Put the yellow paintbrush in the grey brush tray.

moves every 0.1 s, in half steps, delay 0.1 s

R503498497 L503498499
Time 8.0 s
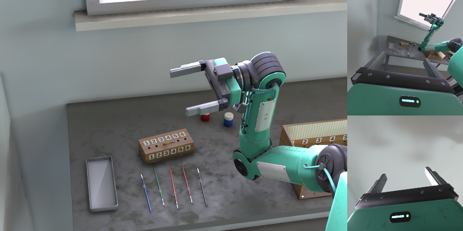C540 R506700513405506471530520407110e562787549 L478733386503513599599485499110e548782313

R503494497 L503494499
R503482499e500484500 L503482499e499484502
R503466499e501470498 L503468497e499468502
R505452498e500456500 L503454497e499456502
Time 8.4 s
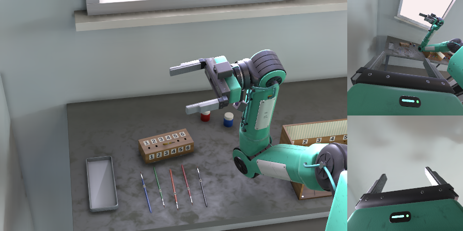C540 R505698513405506471530520407110e562786550 L478731386503513599599485499110e548781313

R505444498e498448505 L503446497e496450500
R503446497e498448505 L503446499e496450500
R501452498e499454502 L503452499e497454501
R503454499e500458500 L503454499e497456501
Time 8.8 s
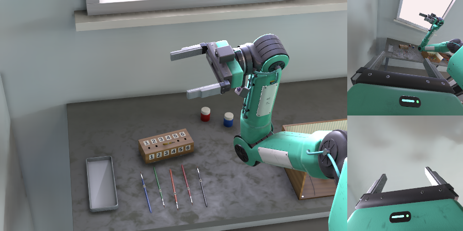C540 R506687513405506470530520407110e562775551 L478720386503513599599485499110e548771313

R503456497e501460498 L503456497e499458502
R503456497e501460498 L503458497e499458502
R503456497e501460498 L503456497e499458502
R503458499e502462496 L503458499e499458502
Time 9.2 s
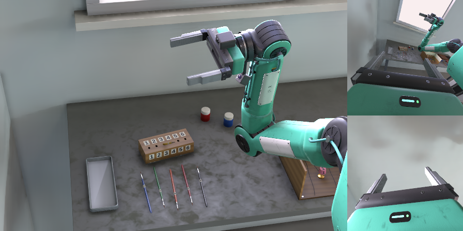C540 R506678513405506470530520407110e562766551 L478711386503513599599485499110e548762313

R503468499e505474489 L503470499e504464502
R503484497e502490490 L503486499
hold
R503498497
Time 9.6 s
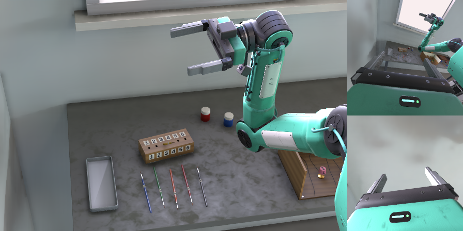C540 R506673513405506470530520407110e562760549 L478706386503513599599485499110e549755313

hold
hold
R502520521508492497500
R500544544515482491500
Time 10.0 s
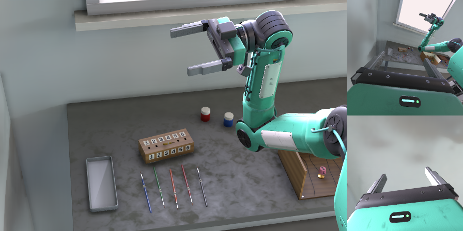C540 R506673513405507470531520407110e562760549 L478706386503513599599485499110e548755313

R501558557521478487500
R500560559524476486500
R502562555524474486500
R502562554524474486496e536504512
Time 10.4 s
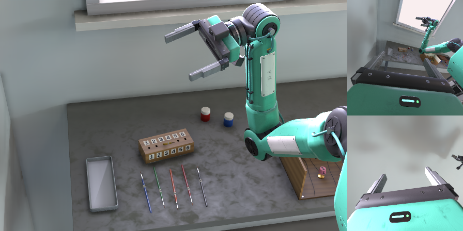C540 R505686526412520456548530418110e568766547 L478706386503513599599485499110e548755313

R505560553524474485500e548492526
R506560551524474485497e564480539
R506560551524476486500e575472544
R506560551524476486496e576462547
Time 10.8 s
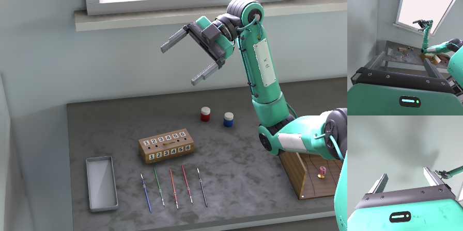C540 R505700537425538445566538435103e578765551 L478706386503513599599485499110e548755313

R507558549524474486500e571452547
R507560549524474485497e563446545
R507560549524476485500e556442542
R507560549524476486496e541446536
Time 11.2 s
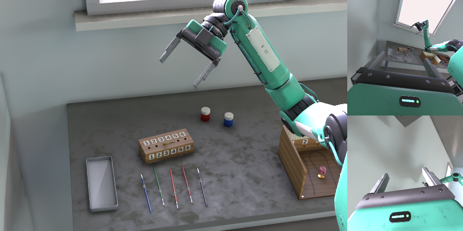C540 R506713549441555441581540456096e593756561 L478706386503513599599485499110e549755313

R509562550524476486500e534444532
R509564550524474486496e527438532
R509564550524474486500e520438529
R508566552524476485495e512438527 L503498497
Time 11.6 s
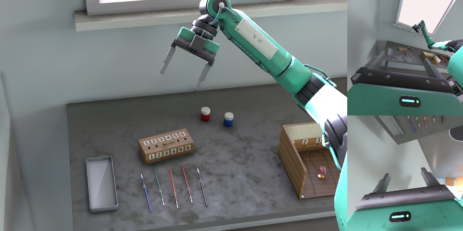C540 R506727559458570442591537480088e602744568 L478706386503513599599485499110e549755313

R508568552526476485500e501446522
R505572553524474486496e491458516
R503578552521476487500e486468511
R503584552520480489496e490474509
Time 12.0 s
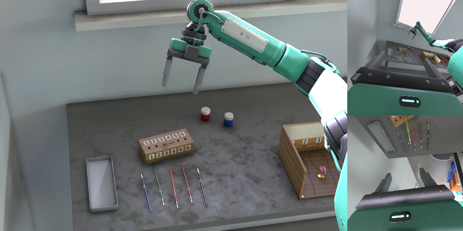C540 R506743571477583449596529503079e603733573 L478706386503513599599485499110e548755313

R500590548
R499592541505496498500
R496596529
R493594516
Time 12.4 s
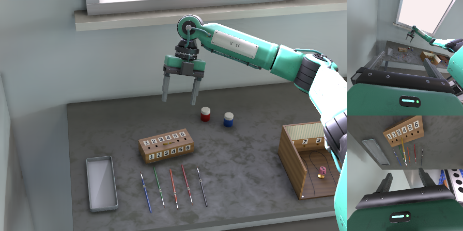C540 R506763581484587453596524512075e601731574 L478706386503513599599485499110e548755313

R491580500
R492560488
R497530488
R502508495
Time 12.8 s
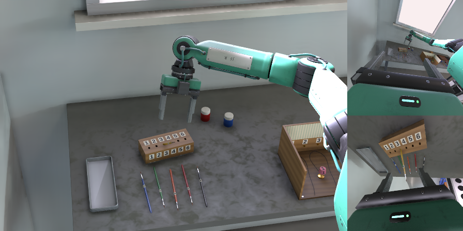C540 R503779581484587453596524512075e600733573 L478706386503513599599485499110e549755313

hold
hold
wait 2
R503494497
R504494495
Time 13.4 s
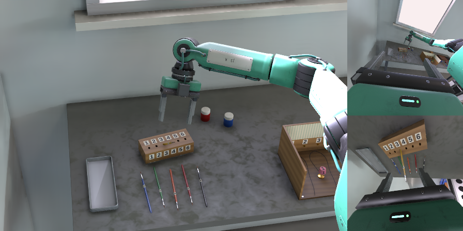C540 R503780581483587454596525512075e600733573 L478706386503513599599485499110e549755313

hold
hold
R503496499
hold
R499506493
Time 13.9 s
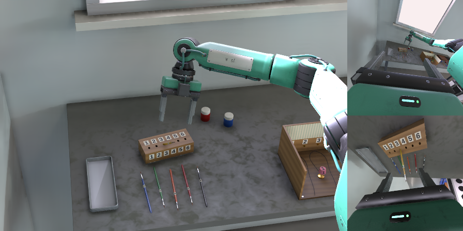C540 R503779581483587454596525512075e600734573 L478706386503513599599485499110e549755313

R490524483
R485538476500500500480
R485540474
R489536475500502500460
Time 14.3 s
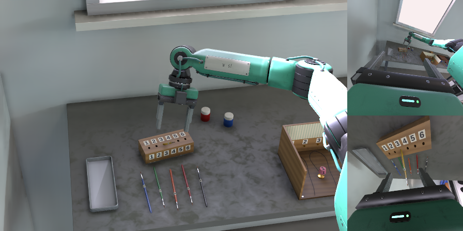C540 R501785577484587454596524512064e599734572 L478706386503513599599485499110e549755313

R492530479499502502474
R495524482501500503480
R498520486
R500512491500500500500
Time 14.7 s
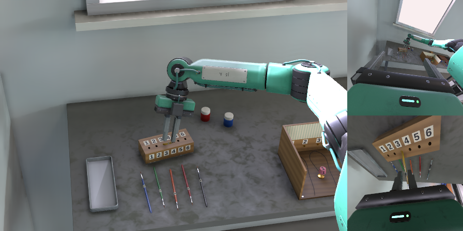C540 R499792573483587454596525511015e598736572 L478706386503513599599485499110e548755313

hold
hold
R503498497
hold
hold
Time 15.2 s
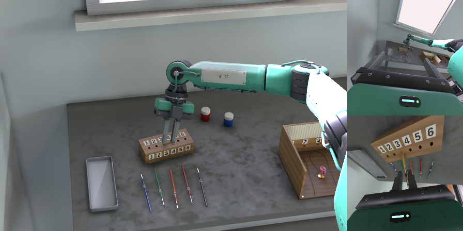C540 R498794573483587454596525511015e597737571 L478706386503513599599485499110e549755313

R503496499500500500497
hold
hold
R503496499500500500497
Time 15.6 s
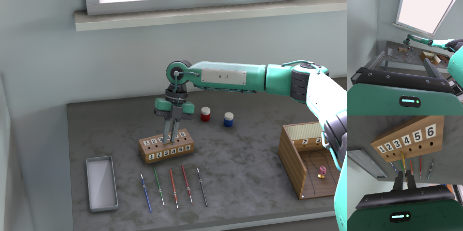C540 R498794573483587454596525511012e597737571 L478706386503513599599485499110e549755313

hold
R503498497500500500497
hold
hold
